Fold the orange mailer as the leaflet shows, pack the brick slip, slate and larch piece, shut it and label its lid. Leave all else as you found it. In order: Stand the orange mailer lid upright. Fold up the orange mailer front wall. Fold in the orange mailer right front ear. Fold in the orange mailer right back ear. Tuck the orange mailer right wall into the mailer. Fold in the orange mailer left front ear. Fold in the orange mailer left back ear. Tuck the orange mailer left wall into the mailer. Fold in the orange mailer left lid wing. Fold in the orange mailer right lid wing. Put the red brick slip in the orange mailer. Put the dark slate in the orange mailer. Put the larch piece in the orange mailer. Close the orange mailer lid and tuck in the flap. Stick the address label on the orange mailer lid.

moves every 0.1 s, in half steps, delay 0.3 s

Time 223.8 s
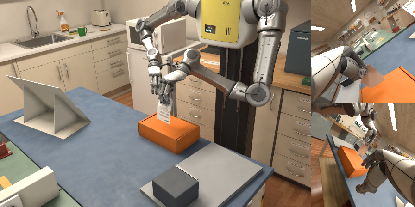C527 R494655590500591459500459409066t512509634i525592635m506592635r488593631e477592714 L500637529474593473565537566000t518453632i524443635m506443634r489451629e604637528

Lt495477489
L504498503t495477489
Lt494477489i497520490
Lt494477489
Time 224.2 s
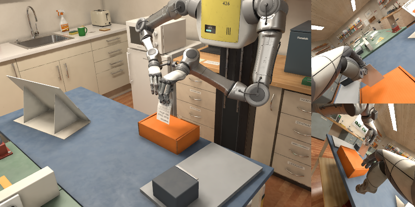C527 R494655590500591460500460409066t512509634i525592635m506592635r488593631e477592714 L500637528474593474565537566000t518453632i524443635m506443634r489451629e604637528

Lt494477489
Lt494478489
Lt494478489
L504506501t494478489
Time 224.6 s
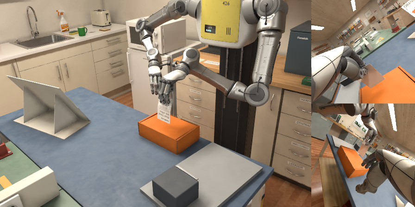C527 R494655590500591460500460409066t512509634i525592635m506592635r488593631e477592714 L500637528474593474565537566000t518453632i524443635m506443634r489451629e604637528

L504520503500504502500t493477489
L506528503t493477490
L508528503t493478490
L507528505500500500500t493478490
